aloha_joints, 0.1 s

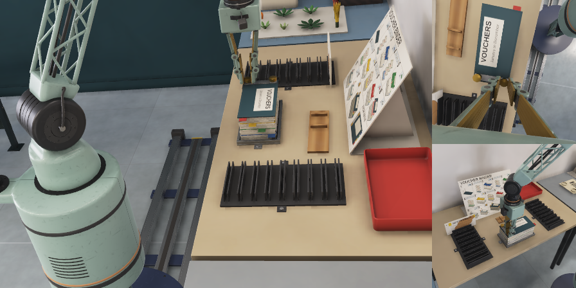R joints 47 26 120 0 35 131, 459 -454 125, 0 0 -100, -4 100 0, 23. Torso joints 12. Camera -1107 -678 942, 81 19 -56, 13 -98 -13
[0.815, 0.449, 2.091, 0.004, 0.603, 2.279, 0.13, 0.012]

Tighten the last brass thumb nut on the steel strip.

[0.816, 0.449, 2.092, 0.005, 0.602, 2.645, 0.00, 0.012]
